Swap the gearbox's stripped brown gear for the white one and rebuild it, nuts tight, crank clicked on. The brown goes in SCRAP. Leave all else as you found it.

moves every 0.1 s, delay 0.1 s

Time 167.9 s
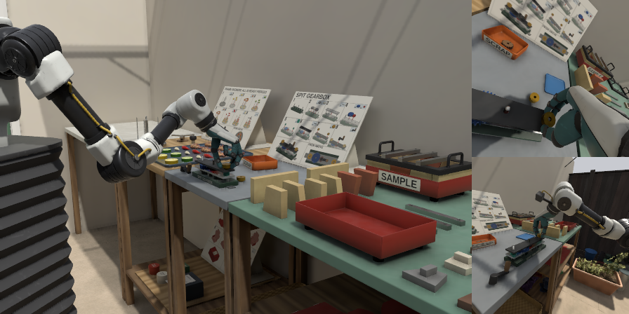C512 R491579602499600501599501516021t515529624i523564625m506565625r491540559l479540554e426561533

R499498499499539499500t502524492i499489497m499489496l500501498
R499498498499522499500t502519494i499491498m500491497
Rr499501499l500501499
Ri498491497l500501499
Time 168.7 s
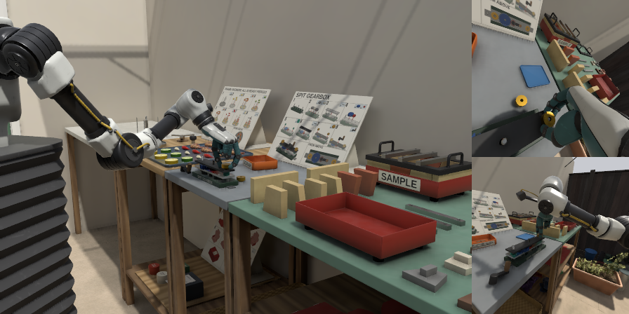C512 R491579602500600500595500470021t516529624i524564625m506565625r490543556l478542551e421557548

R499497499500488500500t500498500i500502500m500502500
R499498499500480500500t500496500i500504500m500504500r500499500
R499499499500467500500t499493500i500508500m500508500r500500502l500499502
R499499499500454500500t499493500m500506500r500500504l501498503
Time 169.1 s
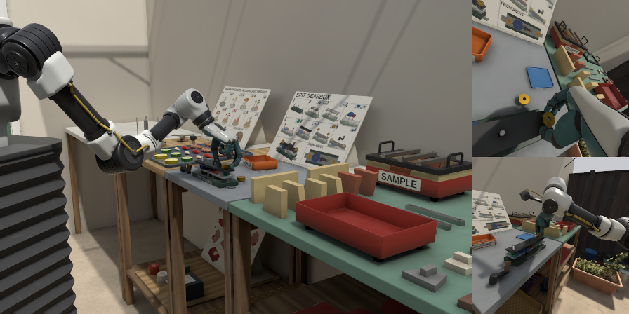C512 R491579602500600500599500487028t516525624i524568625m507568625r490541557l478542551e422558545

R499498499501445500500t499495500r500499503l501498506
R499497499501440500500t499499500i499501500r500499506
R498498500501440500500l500500503
R498498500501439500500r500500504l500500502
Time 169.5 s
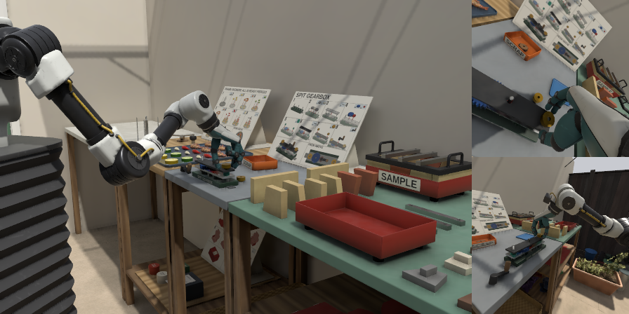C512 R491579601500600499584500554039t515519624i524573625m507573625r490540563l479539557e429560527

R497497501501446500500r500500502l500500502
R498496500501456500500
R498497500501470501500t500512500i500500499m500489500r500500501
R499497500501485501500i500501500
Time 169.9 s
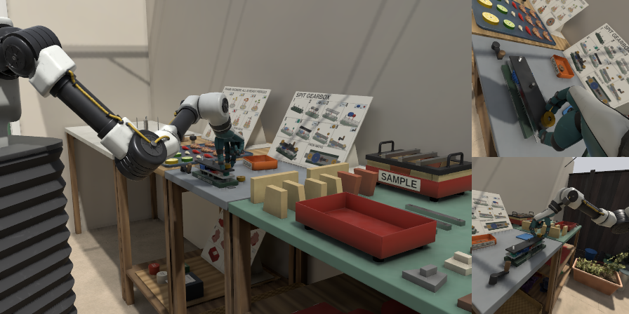C512 R491579602501600499538501592039t515520624i523574625m507573625r490540565l479540559e442552514

Rt500505500i500499500m500496500
Rt501506498i500492500m499499499r500500499
R499499500500506500500t502518494i499486498m499494496r500500497l500500498
R499499500500517500500t503528489i499483496m499488494
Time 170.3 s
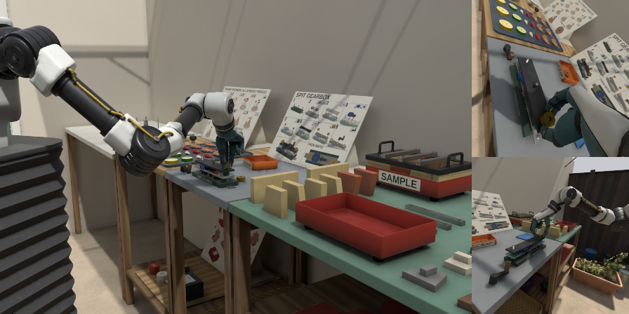C512 R491579602500600500526500597025t515528624i523569625m506567625r490540565l479540559e445550513

R498498501500532500500m500488495r500500497l501500497
R499498501500547500500t502527489i498487496m500486495r500500497
R499498501500557500500l501501498
R499498501500562499500r500500497l500501498
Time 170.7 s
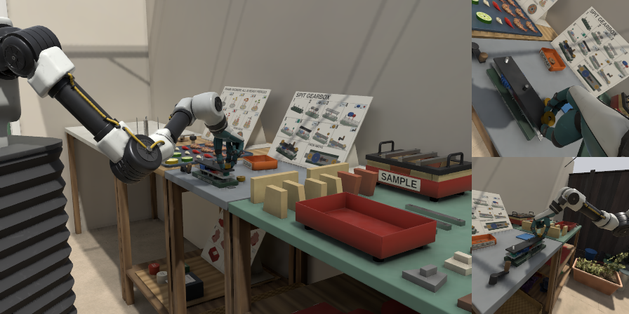C512 R491579602499600500564501576021t515530623i524565625m507566624r490540561l479540556e439555516

R499498500499564499500l500500498
R500498500499563499500r500501497l500500498
R500498500499557500500
R499498499499546500500r500501498l500501498
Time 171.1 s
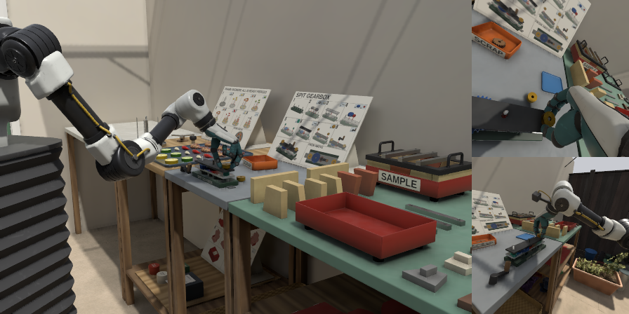C512 R491579602499600501600501506021t515530624i523565625m507566624r490541558l479540553e425561536

R499498499499530499500
R499498499499515499500t503524491i499490497m499488495r499501498l500501498
Rt503526490i499489497m499487495
R499497498500501500500t503528490r500501499
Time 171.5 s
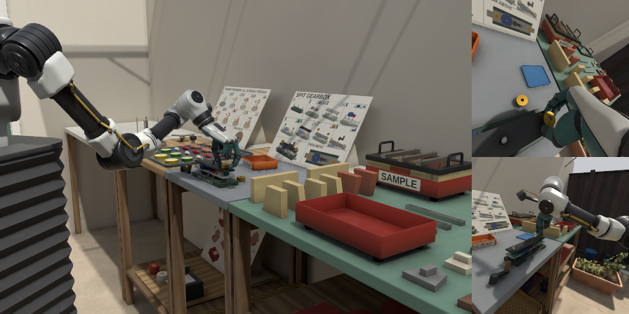C512 R491579602500600500596500471021t515530624i524565625m507566624r490542556l478541551e421557548

Rr500502500
hold
Rt502521493i498491497m499489496r500501500
R499497499500498500500t501507498i499497499m500496499r500499500
R499497499500496500500t500499500i500501500m500501500
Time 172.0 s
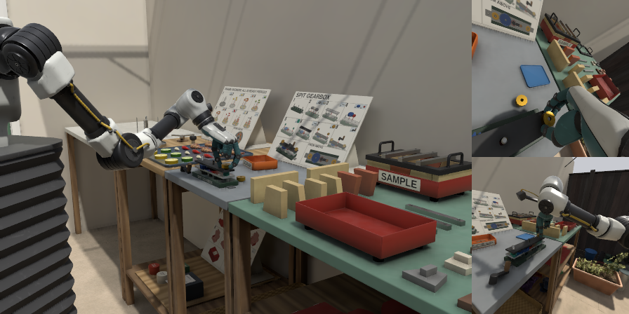C512 R491579602500600500596500471021t515530624i524565625m506566625r490543556l478542551e421557548

R499497498500494500500t500497500i500503500m500503500
R500497498500493500500t500496500i500505500m500505500
R506498498500495500500t499489500i500511500m500510500r500499502l500499503
R513499498500497500500t500489499i500508500m500507500r500498506
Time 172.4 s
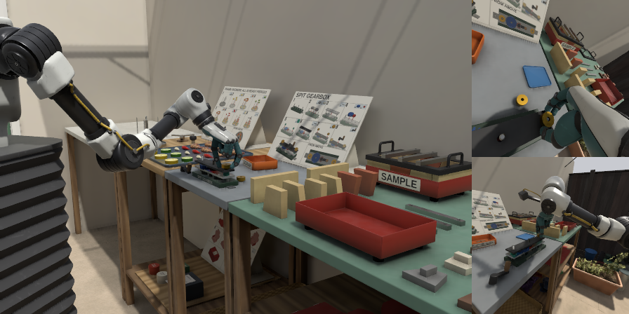C512 R491578602500600500597500478030t515525624i524569625m507570625r490542556l478542551e422558546

R515499503t500490499r500500505l501498506
R513498507r500499503l501499503
R513498508t501501500r500500502l500500502
R515498503t501504501r500500502l500500502
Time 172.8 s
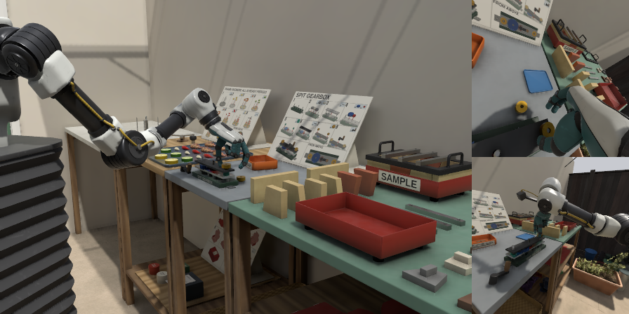C512 R497579603500600500598500479052t514509623i524576625m507576625r490541562l479539556e425555547

R515498495t501508501r500501503
R513498489500499499500t500511501r500500502
R509498484500493499500t498514500r500500502l500500502
R506499483500484500500t493514499
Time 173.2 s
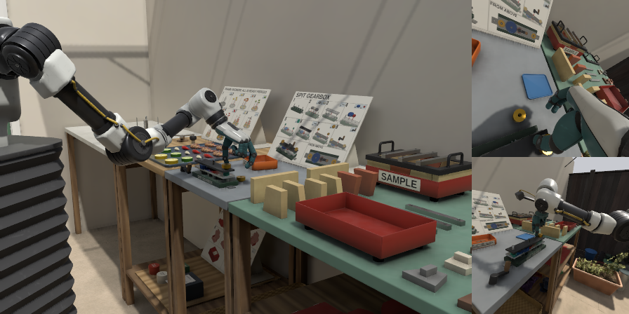C512 R501579603500600500598500479053t521508625i524576625m507576625r490541564l478539558e428553548

R504499486499467500500t490512499r500499501
R501499492499451500500t487506500
R492498500500439499500t493499500
R481497505501436499500t499495500
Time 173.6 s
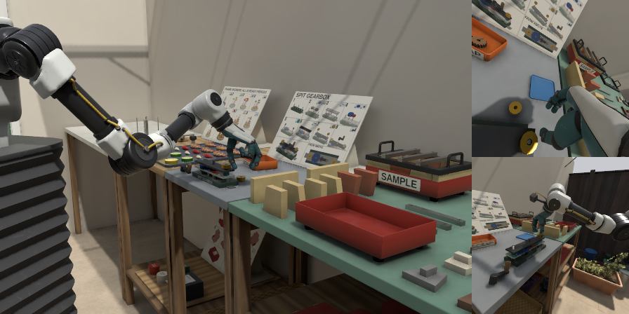C512 R504579599500600499597501525038t514523624i524576625m507576625r490540566l478539560e433556534

R472498507501436500500t501494500
R469498506501439500500t502499500
R473498505501449500500t502507499i499498500m500497499l501500499
R479498504501463500500t501501500i500497500m500498500l501500500
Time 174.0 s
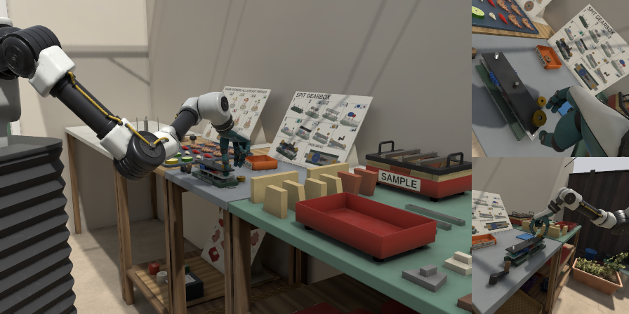C512 R495579601501600499550500587042t514519624i524576625m507576625r490540566l478539560e441553516

R487498503501479501500t501509499i499495500m500495500r500500499l501500499
Rt500497501i500499501m500500501r500500501l500500501
hold
R499498500500499500500r500500501
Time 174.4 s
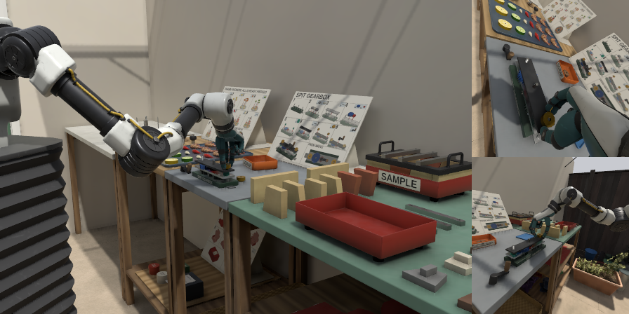C512 R491579602500600500526500596032t515525624i523572625m507572625r490540565l479539559e445550512

hold
hold
hold
Rt500512500i500488500m500488500
hold
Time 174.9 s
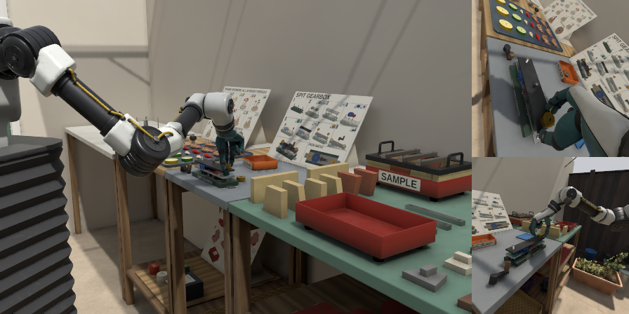C512 R491579602500600500526500597039t515520624i523574626m507574625r490540566l479539560e445550513

Rt500504499i500496499m500498499
R498499500500502500500t501513496i499494497m499495497r500501498l500500498
R498499500500511500500t503525491i498489496m499490495r500500497
R499498500500524500500t503527491i498487496m499488496r500500497l501500497
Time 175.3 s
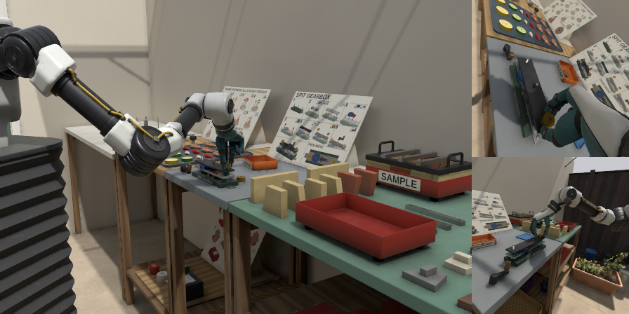C512 R491579602500600500526500596024t515528624i524566625m506567625r490540566l479539560e445550513

R499498500500540500500t502521493i499490497m500491497r500500497
R499498500500552500500t502521493i499489497m500490497r500500497l501501498
R499498500500559500500t502524491i498488496m500489495r500500497l500500498
R499498500500562500500t503527490i498486496m499487495r500500497l500500498
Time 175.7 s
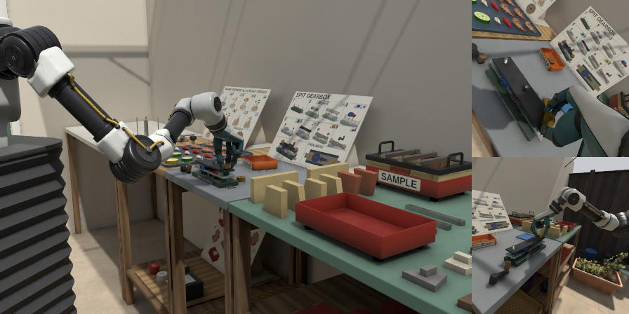C512 R491579602499600500565500576021t515530624i524565625m506566625r490540562l479540556e437557518

R499498500499562500500t503528488i498486495m499486494r500500497l500500498
R499498499499561500500l500501498
R499498499498551500500r500501497l500501498
R499498499499539499500
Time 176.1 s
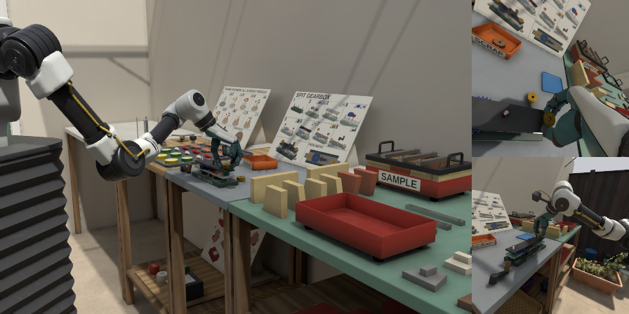C512 R491579602499600501600501507020t514530624i525564625m506566625r491540559l479540554e424560538

R499497498499522499500t504528489l500501498
Rt505529489r499501499
hold
hold
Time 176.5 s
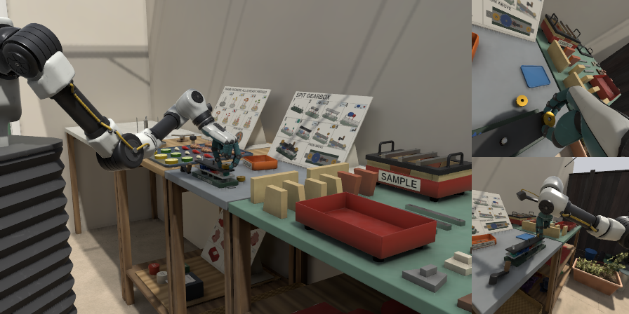C512 R491579602500600500596500471020t513530624i525563625m507566625r490541557l478542551e421557548

R499497498500497500500t503515495i498494498m499493497
R499496498500493500500t499500500i500499500m500499500r501500500
R499497498500484500500t500498500i500502500m500502500
R499498498500475500500t500496500i500504500m500504500
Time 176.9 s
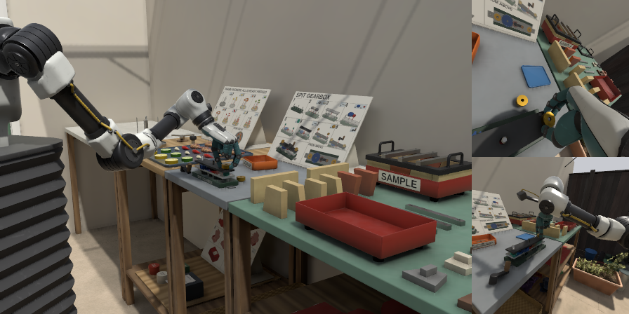C512 R491579602500600500596500474022t514529624i525564625m506567625r490542556l478542551e421557547

R499499499500461500500t500492500i500508500m500508500r500499502l500499501
R499499499500450500500t500492500i499509500m500505500r500497503l501497503
R499498500500443500500t501495500i499505500r499499506l500498505
R498498500500442500500t501499500l500499503
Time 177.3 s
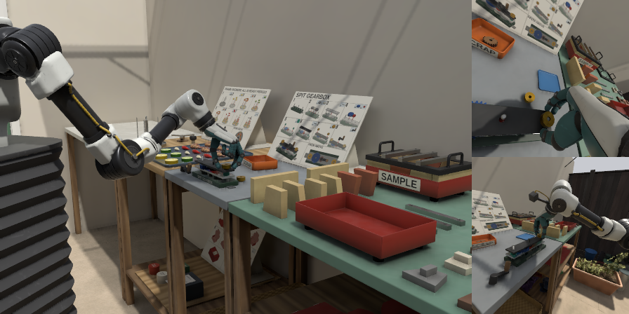C512 R491579602500600500599500517037t514521624i525572625m506573625r491540558l478540552e425561536

R498497501501450500500r500500503l500500502
R497497501501462500500t500506500i500495500m500495500r500500504l501500504
R497496501502478500500t500512500i500489500m500489500
Ri500489500m500489500
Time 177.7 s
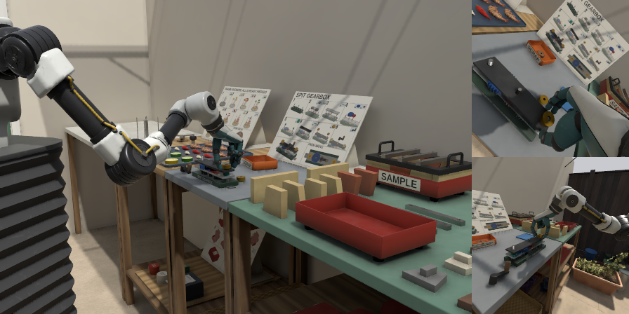C512 R491579601500600499569501572037t515521624i524573625m506572625r490539563l479539557e435558520

Rt501503500i500499500m500499500
R498499500500501500500t502512496i499496498m499495497r500501498l500500499
R498499500500511500500t503524491i498490496m499490495r500500497l500500497
R499498500500523500500t503528489i498487495m499487494
